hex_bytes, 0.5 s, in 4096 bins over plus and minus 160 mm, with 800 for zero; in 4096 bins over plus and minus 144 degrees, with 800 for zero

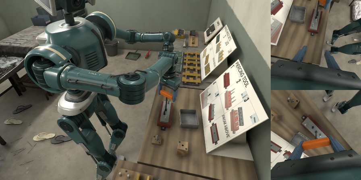R 129 579 676, 0 100 -2, -70 2 72, 79. L 155 578 899, -13 82 -56, -97 1 24, 62. Base. Camera 1548, -4 62 78, 100 6 0

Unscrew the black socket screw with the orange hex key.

80080F7B98008028556948008008008008008006FF800800800
